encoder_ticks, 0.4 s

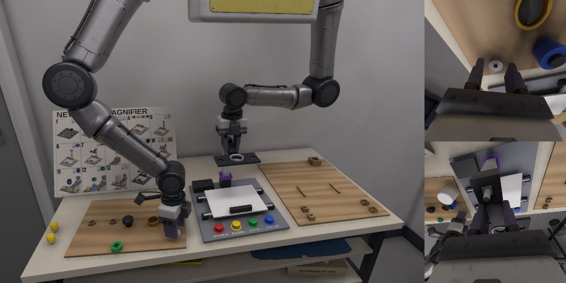R joints 4 16 -92 112 4 -96 -85, 53 18 209, 0 0 -100, -3 -100 0, 29. L joints -18 39 -85 85 -20 -46 -21, -104 237 34, 0 0 -100, 85 -52 0, 42. Torso joints 650. Base. Camera -713 288 584, 88 -24 -41, -25 -97 1
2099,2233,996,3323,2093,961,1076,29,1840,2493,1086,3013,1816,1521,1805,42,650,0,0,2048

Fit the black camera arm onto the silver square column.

2099,2233,995,3325,2093,960,1076,19,1845,2474,1088,2972,1814,1543,1808,42,651,0,0,2048
